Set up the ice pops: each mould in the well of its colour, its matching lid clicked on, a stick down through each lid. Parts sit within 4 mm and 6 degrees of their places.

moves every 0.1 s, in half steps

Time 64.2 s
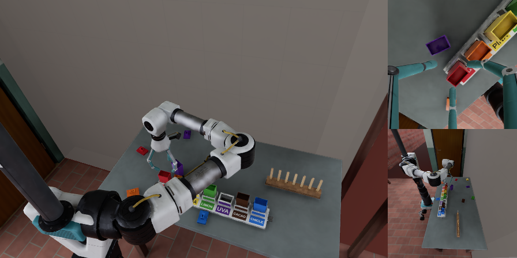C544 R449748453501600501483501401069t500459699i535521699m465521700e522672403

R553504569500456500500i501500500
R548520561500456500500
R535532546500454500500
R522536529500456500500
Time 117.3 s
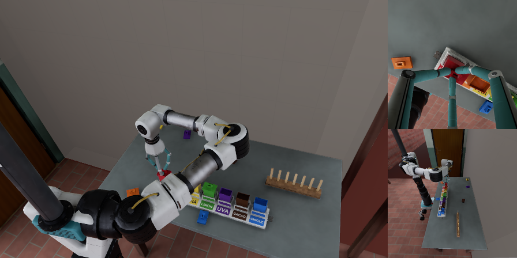C544 R442751447503600497594497465011t500490698i511507699m490506699e517666409

R498524498
R497526497
R498528498
R498530498
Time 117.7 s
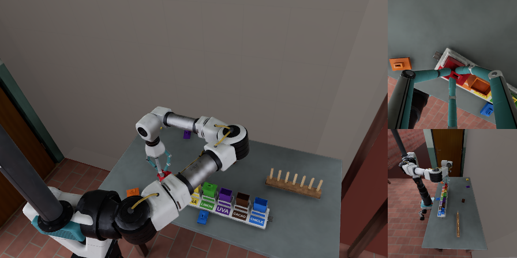C544 R442754447503600498594497465010t500491698i511507698m490506698e517667409

Rt500508497i486492495m514492495
R500524498e502504498
R500506498
R500484498
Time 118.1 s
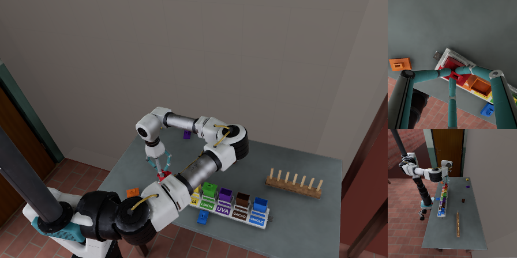C544 R442754447503600498594497465010t500491697i511507698m490506698e517666409

R500464498
R499450496
R497454495
hold
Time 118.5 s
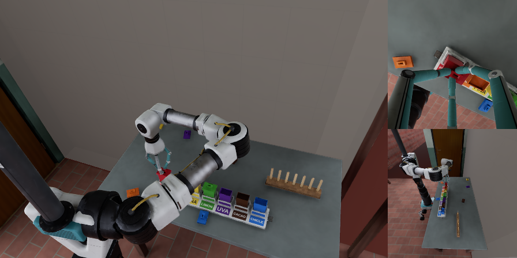C544 R442748447503600498594497465010t500491698i512506698m490505699e518664408

R497488497
hold
hold
hold
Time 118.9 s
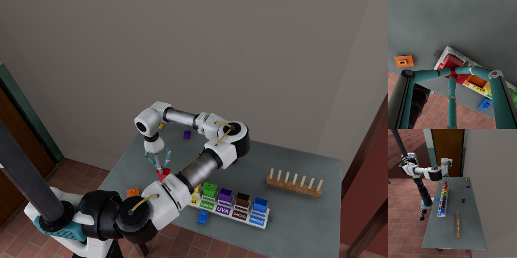C544 R442747447503600498594497465010t500491698i512506698m490505699e518663408

hold
R496516499499500496500
R494532501497502493500
R494540501497502493500
R494532501
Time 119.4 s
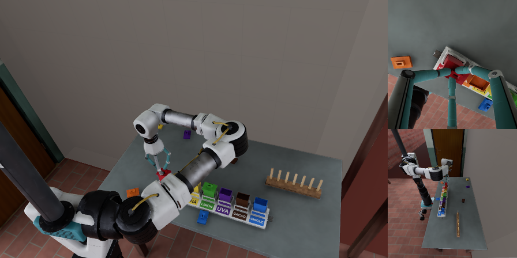C544 R442751447505600496593494464010t500491698i512506698m490505699e516665410

R498518500
R498506498
hold
hold
Rt500504499i493496498m508497498
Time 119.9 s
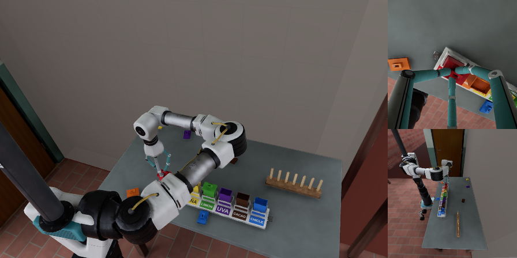C544 R442753447506600496593493464012t500490698i512507699m489506699e515666411

R498498498t500499500i500500501m500500501
Ri501500500m499500500
R498494498t500499500i501501500m499501500
R498480500t500498500i501501499m498501499
R494466499500498500500t500497500i502502500m498502500
R475454495502490500500t500492501i506504500m494504500
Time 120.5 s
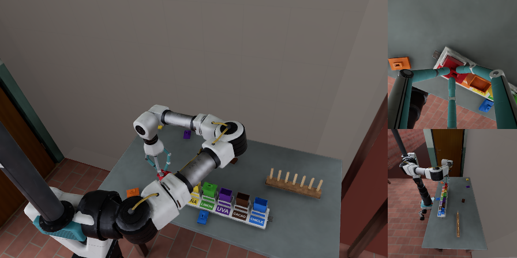C544 R442751447506600496593493464017t500487698i514508699m487507699e515665411

R450454487502482502500t500492501i505503500
R419474479502474502500t500494501i503502500m496503500
R396502472502468502500e444498553
R384530469501464504500t500498500m499501500e429510563
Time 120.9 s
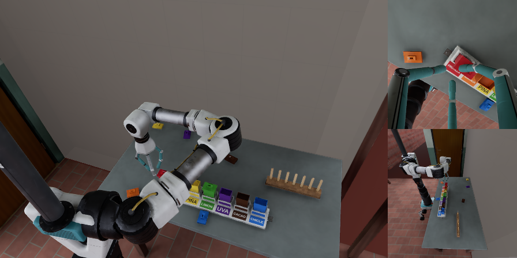C544 R431746445505600498597495476030t500479699i519511699m481511699e510662416

R380546470501464504500t500499500e423524565
R384558469501464504500e419534563
R390564470501464504500
R405566474501464504500
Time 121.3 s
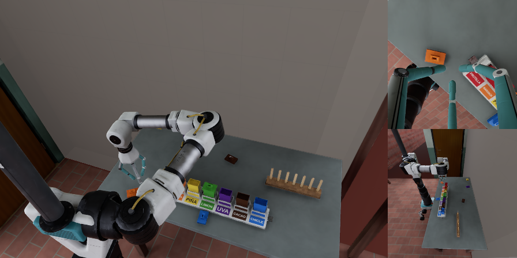C544 R412755440503600499600497496031t500478699i519511699m481511699e496666427

R421564479501464506500
R444558484501464506500
R465548491501466506500
R483530494501476504500
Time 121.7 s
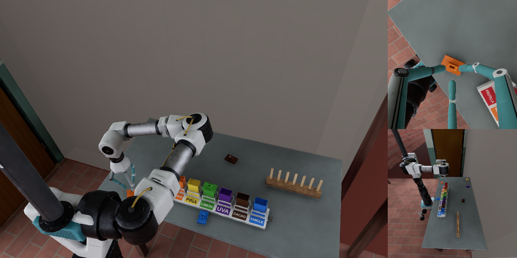C544 R402765438501600500599499517031t500478699i519511699m481511699e487673432

R493514496
hold
R498500498500498500500
hold
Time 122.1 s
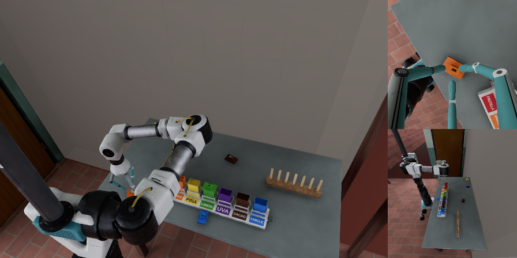C544 R401767437500600500598500522031t500478699i519511699m481511699e487675432

hold
hold
R498512500
R497524497
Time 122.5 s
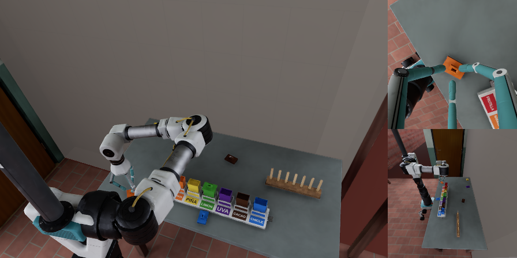C544 R401768438500600500597500523031t500478699i519511699m481511699e487675432

R497534497
R497534497
R498526500
R498518500
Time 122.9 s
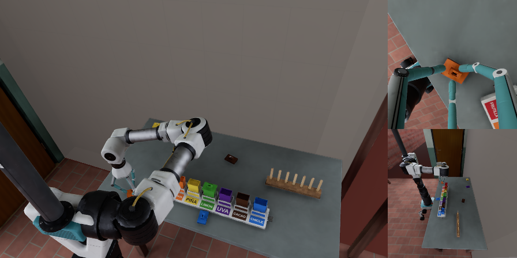C544 R401773437500600500597500522031t500478699i519511699m481511699e487678432

R498510500
hold
hold
hold
Rt500502500i499499500m502499500
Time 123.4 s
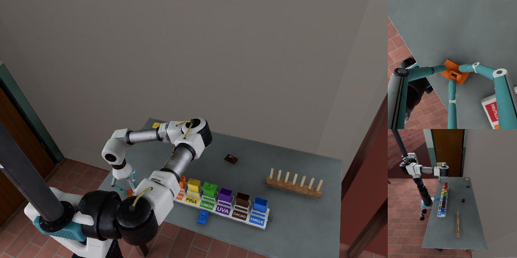C544 R401774437500600500597500522031t500478699i519511699m481511699e487679432

Rt500508500i494497500m507496500
Rt500501500i499500500m501499500
Rt500505499i494496499m506496498
Rt500502500i500499500m502499500
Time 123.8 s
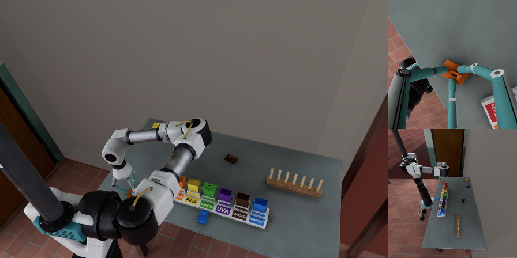C544 R401774437500600500597500522019t500484699i514508698m486508698e487679432

Rt500504501i498498501m503498501
Rt500503501i498499501m502499501
Rt500503500m503499500
Ri497499499m503499499
Rt500506498i492496497m509495497
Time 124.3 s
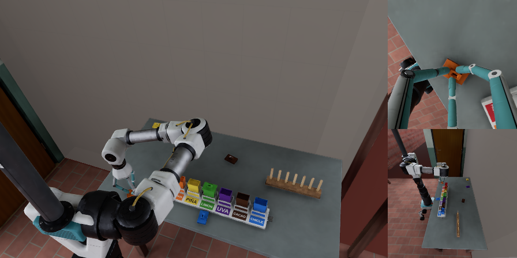C544 R401774437500600500597500522015t500487700i513507700m488507700e487679432

Rt500511496i486492494m514492494
Rt500512496i485492494m515491494
R498494498t500510496
R498480498500502500500
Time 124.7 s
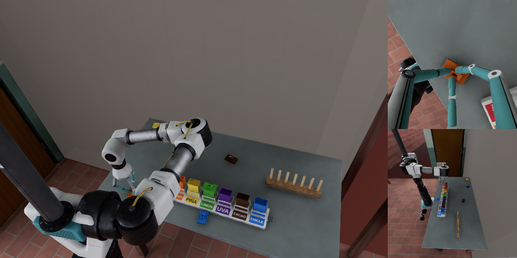C544 R401774437500600500597500522011t500490699i512506699m490506699e487679432

R498462498500506500500
R504436499500512500500m515492494
R516416499500518500500
R536400502500522498500e546438475
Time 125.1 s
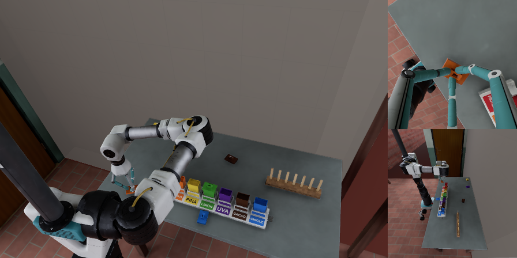C544 R402766438499600500599501517011t500490698i512506699m490506699e489675432

R557394502500524498500
R577400502500524498500
R594414502500524500500
R608430503498524500500
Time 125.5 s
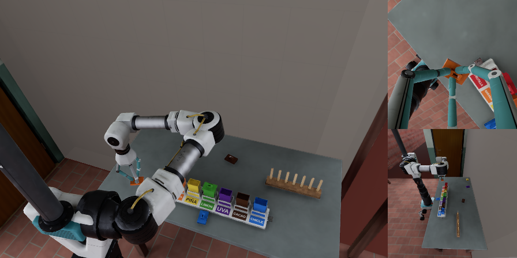C544 R413750438500600501600500504011t500490698i512506699m490506699e500665424

R618444505498524500500
R624458504498524500500
R626470504500524498500e598492396
R628482505500524498500e586496394
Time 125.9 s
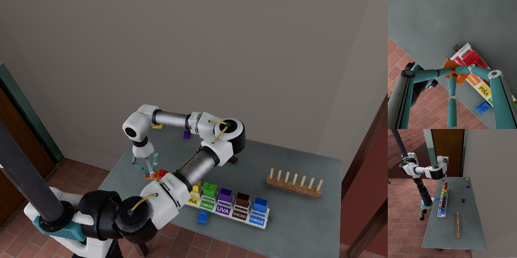C544 R433743439499600500600501490011t500490698i512506699m490506699e517662409

R626494504500524498500e578500394
R614508504500524498500
R598516502500524498500
R569526500500524498500
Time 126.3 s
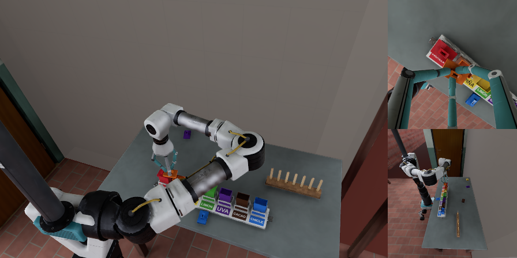C544 R453743440499600500597501477011t500490698i512506699m490506699e528663393

R545530499500524498500
R522522501
hold
hold
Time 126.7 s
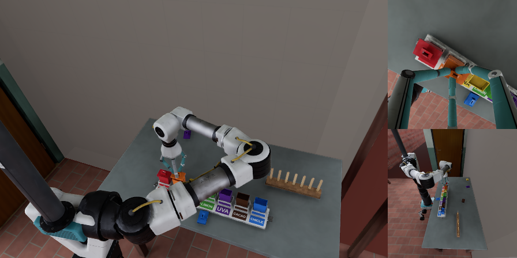C544 R459747440500600500594500467011t500490698i512506699m490506699e531665389

Rt500508497i485493494m516493493
hold
hold
R494508499497502495500
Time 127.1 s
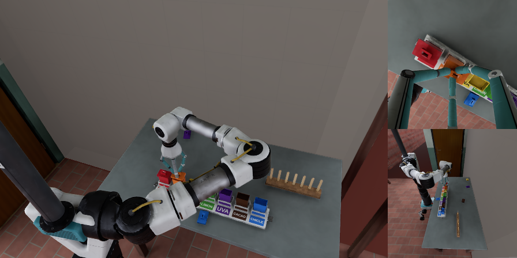C544 R459747440500600500594500467011t500490698i512506699m490506699e531665389

R494518499495504493500
R492526498
R494524499
R497522497
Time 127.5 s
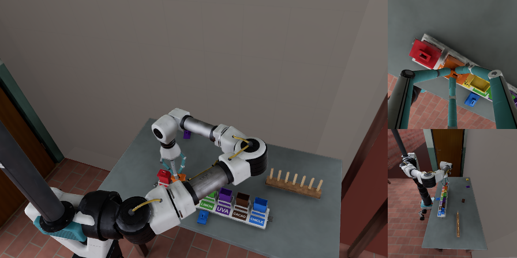C544 R459751440503600498594496465011t500490698i512506699m490506699e529666392

R498522498
R498524498
R498526500
R498528498
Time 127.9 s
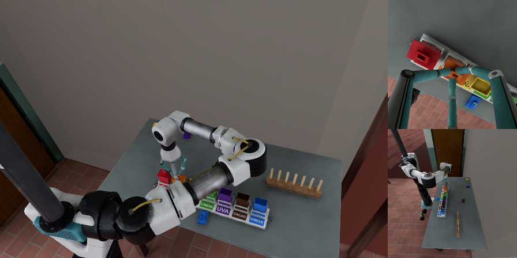C544 R459753440503600499594496465010t500490698i512506698m490506698e529668392

R498530498
R500528498t500508498i486492496m514491496
R500524498
R500508498
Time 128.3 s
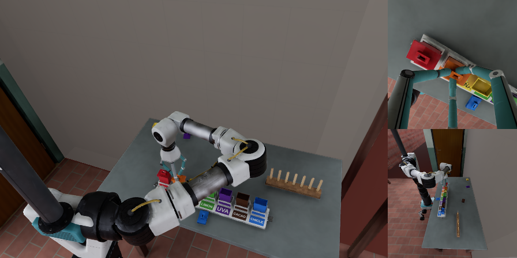C544 R459754440503600499594497465010t500491697i512507697m490507697e529668392

R500486498
R500468498
R498452498e504478491
R497456497e504478493
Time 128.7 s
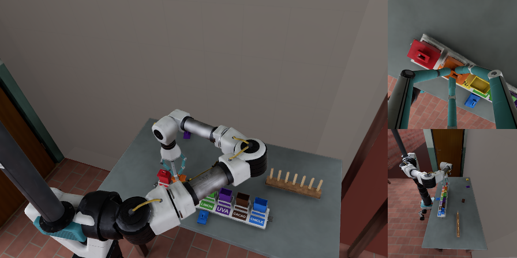C544 R459751440503600498594496465011t500490698i512506699m490505699e529667392

R495470497
hold
hold
hold
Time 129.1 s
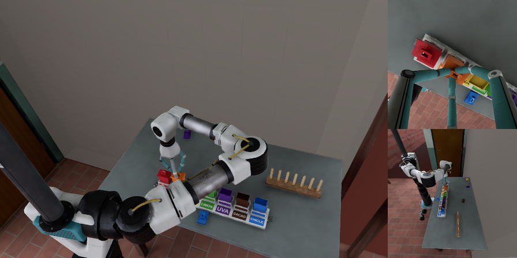C544 R459747440503600498594496465011t500490698i512506699m490505699e529665392

R498512498498502498500t500510497m515493494
R498528498498504498500
R498536498
R498530500498504498500
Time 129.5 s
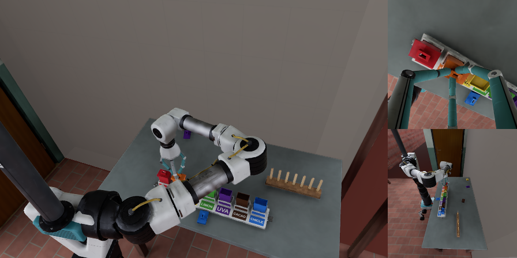C544 R459751440504600497593495464010t500490698i512506699m490506699e528666393

R498516500
R496506499
hold
hold
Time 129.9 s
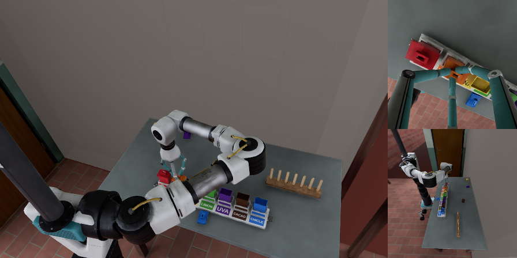C544 R459753440505600497593494463011t500490698i512507699m489506699e528667394

Rt500504498i493496497m507496497
Rt500499500i500500501m500500501
R498498500i501500500m499500500
R498494500t500499500i501501500m499501500
R498480500t500498500i502501499m499501499
R497462503500502500500t500497500i502502500m498501500
R500452527502512500500t500491501i506504500m493504500
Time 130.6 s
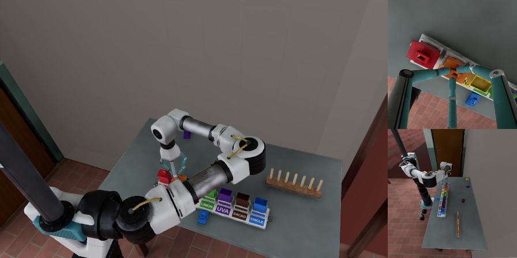C544 R459751440505600497593494462017t500487698i515508699m487508699e528666393

R502452556502526502500i504503500
R508468590503536503500t500494501i503502500e482486525
R507484612503542505500
R510500625505546503500t500498500
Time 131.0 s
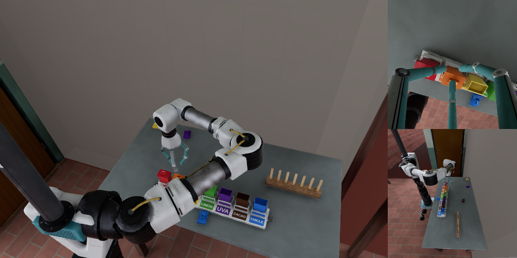C544 R460745452503600497585496448031t500479699i519511699m481511699e525664397

R509510629505546503500
R509516629505546503500
R509520629508546502500
R509522629508546502500
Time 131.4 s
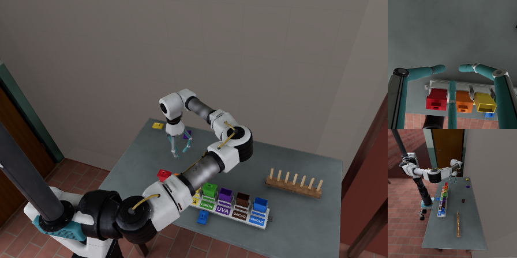C544 R462747474500600499568499427032t500477699i519511699m481511699e519666407

R509524629508546502500e449516557
R508526626508546502500
R508528626508546500500
R508530624508548500500
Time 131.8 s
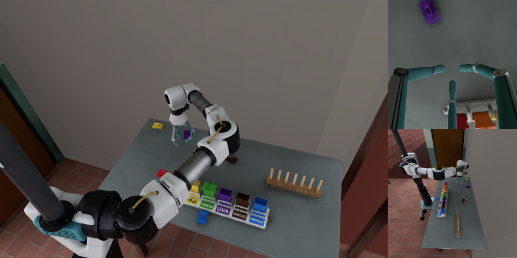C544 R464752495499600502547502412032t500477699i519511699m481511699e509669417

R508534624508548500500
R506536624508546500500
R507540620509546498500
R505542611509546498500
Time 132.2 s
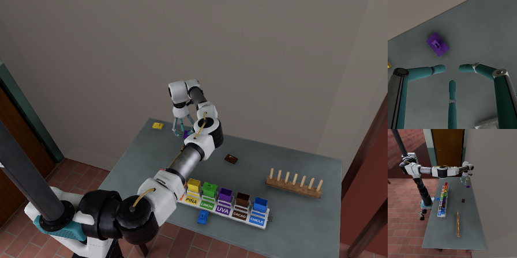C544 R465758516500600505522505403032t500477699i519511699m481511699e495674428

R504544597509546498500
R503542572509546498500
R500538547509544496500
R499524524507532497500
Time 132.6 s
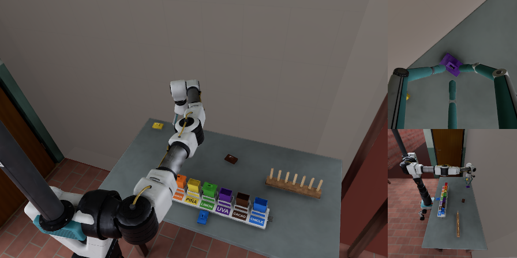C544 R466766530502600508497509400032t500477699i519511699m481511699e478680436

R500512508505518497500
R500500502
hold
hold
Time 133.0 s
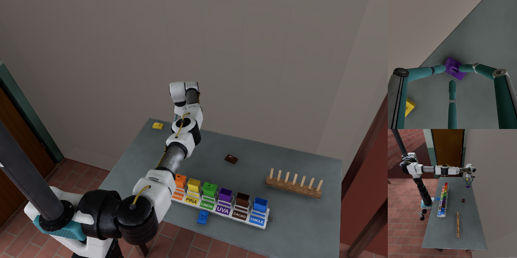C544 R467767532504599510489511401032t500477699i519511699m481511699e476681436

R498510498
R498524500
R498534500
R498534500
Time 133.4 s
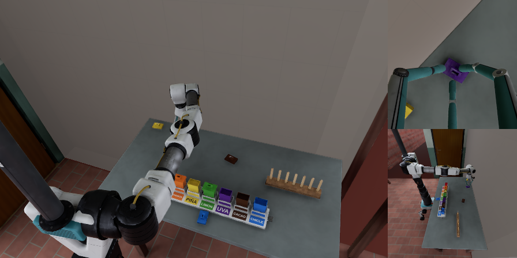C544 R467771532504599510489510401032t500477699i519511699m481511699e475683437

R497524497
R497516497
hold
hold
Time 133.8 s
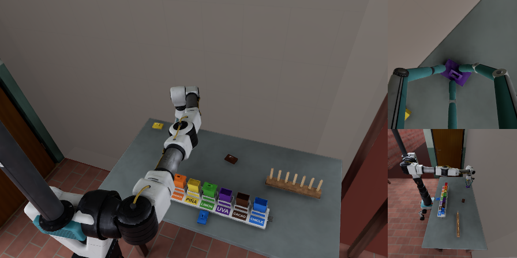C544 R467774532504599510489511401032t500477699i519511699m481511699e473685437

hold
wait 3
R497498493
hold
hold
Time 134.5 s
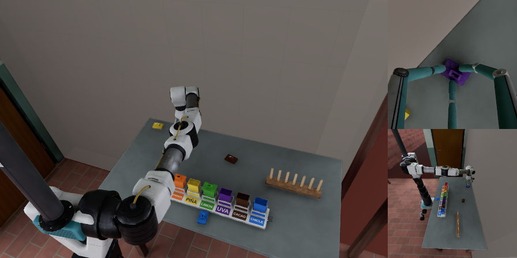C544 R467775532504599510489511401031t500477699i519511699m481511699e474685437

hold
hold
Rt500505500i496498500m504498500
Rt500510500i491495500m509495500
Rt500502499i496498499m504498499
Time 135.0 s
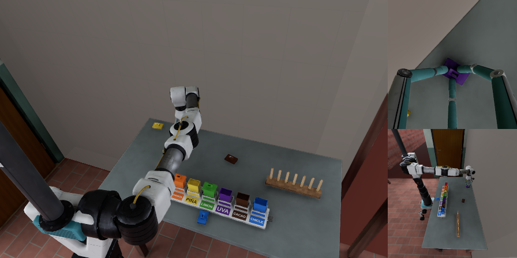C544 R467775532504599510489511401018t500485699i513508699m487507699e474685437

R498496498t500507498i490495497m510495497
Rt500511497i486492495m514492495
Rt500512497i485491495m515492495
hold
